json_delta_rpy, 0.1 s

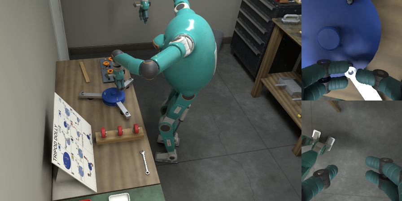R 307 -310 210, 0 0 -100, 47 -88 0, 40, tips 0 -29 145, 12 28 146, -12 28 146. L 369 318 50, 1 -3 -100, 56 -83 3, 8, tips 0 14 129, 12 -12 130, -12 -12 130. Base. Camera 46 1694 1187, 6 -75 -66, -99 -13 5

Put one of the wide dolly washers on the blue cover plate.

{"left": {"position": {"x": -0.4, "y": 0.8, "z": -2.4}, "grip": 0.00}}
